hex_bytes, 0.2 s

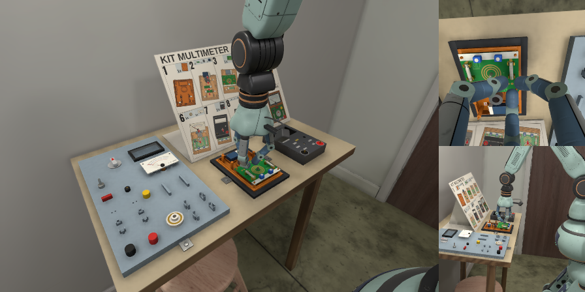R 67 343 453, 0 100 0, -100 0 -6, 9, tips 0 -14 145, 10 6 145, -10 6 145. Camera 399, -1 55 83, 100 1 0

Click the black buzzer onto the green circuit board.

830A4E81B806809899D6F800800800800800800800800800
